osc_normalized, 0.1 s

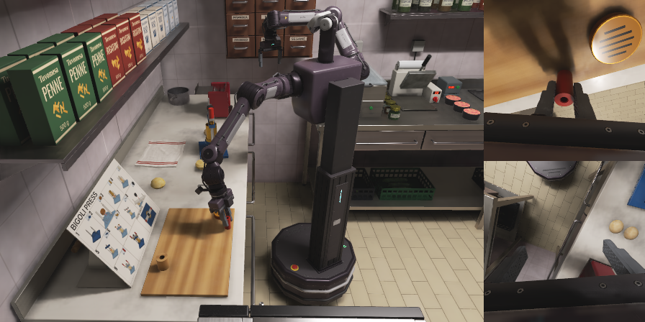R 439 74 430, 0 0 -100, 0 100 0, 110. L -259 672 49, -19 -14 -97, 59 -81 0, 24. Base. Camera -1268 1086 973, 77 -37 -51, -45 -90 -2

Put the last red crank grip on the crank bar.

[0.000, 0.000, 0.000, 0.000, 0.000, 0.000, -1.00, -0.002, -0.002, 0.003, 0.000, 0.000, 0.000, 1.00, 0.000, 0.000, 0.000]
